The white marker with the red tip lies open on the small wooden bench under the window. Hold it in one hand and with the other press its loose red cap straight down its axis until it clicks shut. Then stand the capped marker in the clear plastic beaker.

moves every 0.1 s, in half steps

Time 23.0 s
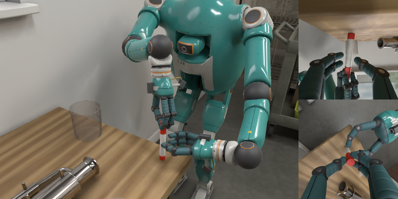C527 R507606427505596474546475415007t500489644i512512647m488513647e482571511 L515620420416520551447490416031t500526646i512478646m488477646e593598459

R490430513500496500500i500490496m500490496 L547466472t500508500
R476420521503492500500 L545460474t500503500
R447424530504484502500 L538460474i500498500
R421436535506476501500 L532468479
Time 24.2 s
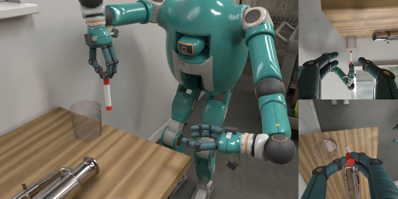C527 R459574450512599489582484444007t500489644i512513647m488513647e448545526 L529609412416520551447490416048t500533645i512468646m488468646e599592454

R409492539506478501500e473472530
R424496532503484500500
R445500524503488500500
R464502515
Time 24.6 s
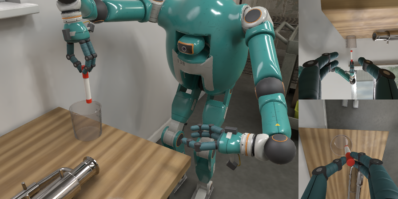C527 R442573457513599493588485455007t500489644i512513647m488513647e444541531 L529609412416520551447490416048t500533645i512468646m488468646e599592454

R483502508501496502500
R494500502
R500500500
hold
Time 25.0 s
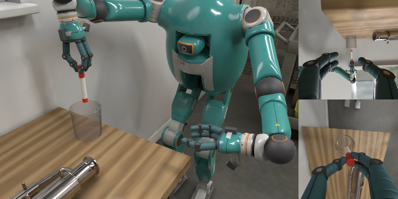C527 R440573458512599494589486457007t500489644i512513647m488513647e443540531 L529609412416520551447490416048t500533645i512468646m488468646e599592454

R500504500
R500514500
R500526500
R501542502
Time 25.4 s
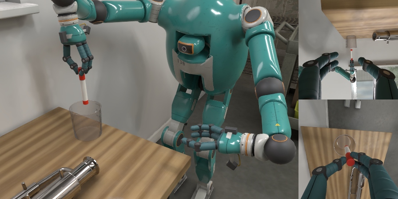C527 R440575458512599494589486457007t500489644i512513647m488513647e443542532 L529609412416520551447490416048t500533645i512468646m488468646e599592454

R500552503
R500562503
R500566503
R501570502
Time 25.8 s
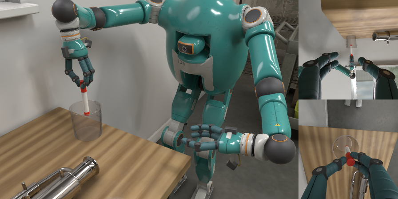C527 R440589458512599494589487456007t500489644i512513647m488513647e441550534 L529609412416520551447490416048t500533645i512468646m488468646e599592454

R501568502t500513494i500491496m500491497
R500560503500502500500
R500548503e494518509
R501534502
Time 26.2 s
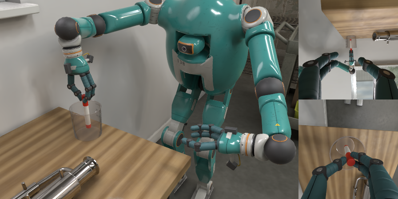C527 R440601459512599494589487456007t500489644i512513647m488513647e440556536 L529609412416520551447490416048t500533645i512468646m488468646e599592454

R500522500 L500500500
R500512500
hold
hold
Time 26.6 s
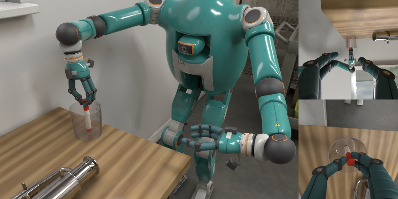C527 R440605459512599494589487456007t500489644i512513647m488513647e440558536 L529609412416520551447490416048t500533645i512468646m488468646e599592454

hold
R500502500
R498508501
R498512501
R500512500
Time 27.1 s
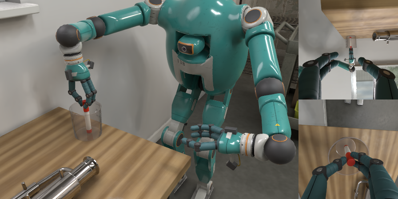C527 R439606459512599494589486456007t500489644i512513647m488513647e439558537 L529609412416520551447490416048t500533645i512468646m488468646e599592454

R502510499
R500512500
R500500500
hold
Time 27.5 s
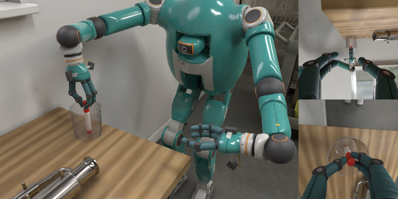C527 R440607459512599493589486456007t500490643i512514647m488514647e440559536 L529609412416520551447490416048t500533645i512468646m488468646e599592454

hold
R500500500
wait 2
Rt500508497i500493498m500493498
Rt500502499i500498499m500498499
Rt500499500i500501500m500501500
Rt500498500i500502500m500502500
Rt500497500i500503500m500503500
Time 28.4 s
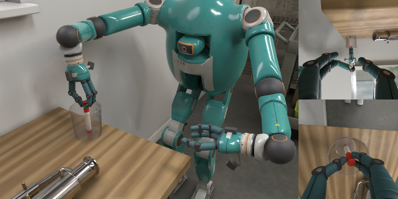C527 R440607459512599494589486456010t500488644i512515647m488515648e440559536 L529609412416520551447490416048t500533645i512468646m488468646e599592454

Rt500494500i500505499m500507499
Rt500489501i500509500m500509499
Rt500491501i500507500m500507499
Rt500494501i500504500m500503500
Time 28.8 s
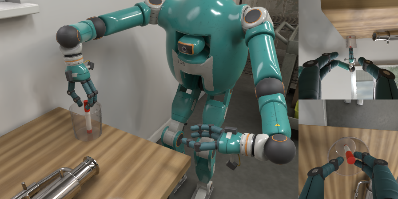C527 R440607459512599494589487456027t500479645i512522647m488523647e440559536 L529609412416520551447490416048t500533645i512468646m488468646e599592454

hold
hold
Rm500499500
hold
hold
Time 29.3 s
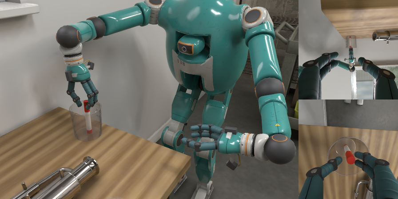C527 R440607459512599494589487456030t500477645i512523646m488523647e440559536 L529609412416520551447490416048t500533645i512468646m488468646e599592454

R500496500
R498482501
R498466501
R498450504
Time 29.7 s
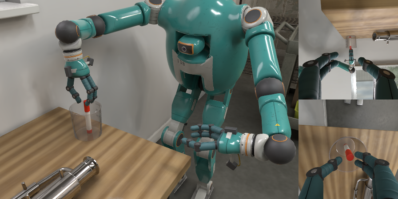C527 R439603459512599493589486456030t500477645i512523646m488523647e439557536 L528609412416520551447490416048t500533645i512468646m488468646e599592454

R501442512506500498500t500493500i500506500m500506500
R509442526517500492500t500485500i500514500m500515500
R519450538528500487500t500486500i500514500e510458483
R522456543531500484500e511452484
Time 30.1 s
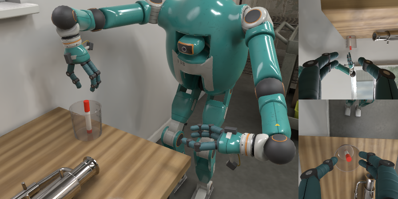C527 R442590466518598507588487454055t500464645i512535647m488535647e440550534 L528609412416520551447490416048t500533645i512468646m488468646e599592454

R520460543529500486500e510456487
R518466537526498488500e511464492
R514476529520500490500e507474492
R510480520515500494500e506480495
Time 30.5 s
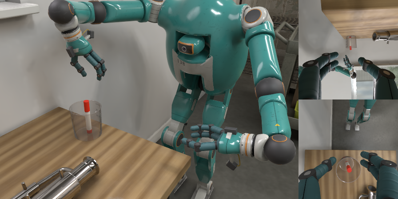C527 R446583473527594523587487452059t500462645i512538646m488538647e442542533 L529609412416520551447490416048t500533645i512468646m488468646e599592454

R506486515511500494500e505486496
hold
hold
hold
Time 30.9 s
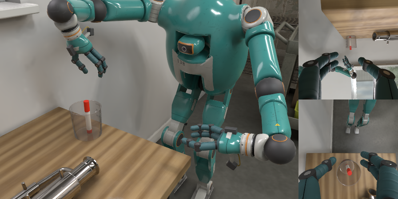C527 R447582475528592527586487451059t500462645i512538646m488538647e442540532 L529609412416520551447490416048t500533645i512468646m488468646e599592454

hold
hold
hold
hold
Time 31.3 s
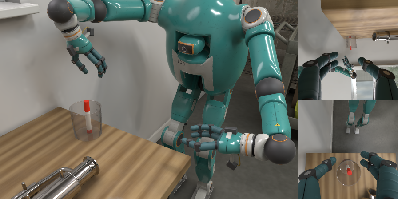C527 R447582475528592526587487451059t500462645i512538646m488538647e442540532 L529609412416520551447490416048t500533645i512468646m488468646e599592454

hold
hold
hold
hold
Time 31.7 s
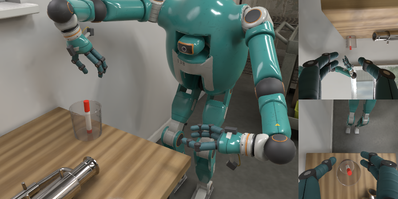C527 R447582475528592526587487451059t500462645i512538646m488538647e442540532 L529609412416520551447490416048t500533645i512468646m488468646e599592454

done
